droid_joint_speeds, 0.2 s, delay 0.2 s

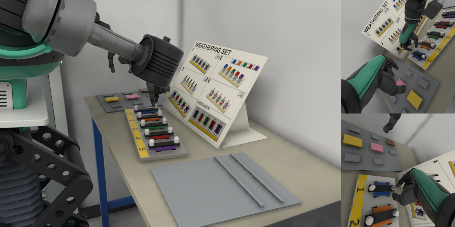R joints 70 -4 -88 73 44 -53 33, 451 232 61, 0 0 -100, 63 78 0, 9, tips 15 29 124, 15 63 125, 7 43 70, -10 42 61, -22 40 57. L joints 89 109 -97 124 98 -42 -22, 371 386 155, 0 0 -100, -86 50 0, 35, tips 15 -12 124, 15 -81 126, 7 -43 74, -10 -40 66, -21 -39 60. Torso joints 261. Base. Camera 65 -768 413, 39 85 -35, 91 -41 0

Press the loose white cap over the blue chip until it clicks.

[-0.05, 0.01, -0.02, -0.03, -0.03, 0.06, -0.01, 0.91, 0.000, 0.000, 0.000, 0.000, 0.000, 0.000, 0.001, -0.002, 0.005, 0.000, 0.000, 0.007, 0.000, 0.000, 0.000, 0.00, -0.01, 0.00, 0.00, -0.01, 0.00, 0.01, 0.63, 0.000, 0.000, 0.000, 0.000, 0.000, 0.000, 0.000, 0.000, 0.000, 0.000, 0.000, 0.000, 0.000, 0.000, 0.000, 0.000, 0.000, 0.000, 0.00]
